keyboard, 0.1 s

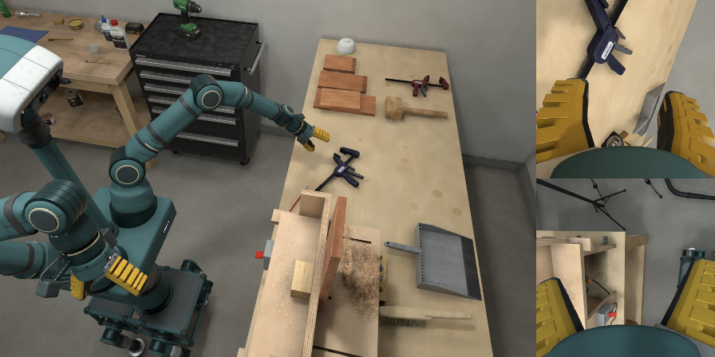R -289 645 247, 24 90 -36, -96 27 4, 83. L 204 1053 1024, 76 64 -12, 63 -77 -10, 60. Camera 2137, 0 78 62, 100 0 0

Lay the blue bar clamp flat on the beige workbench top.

esc
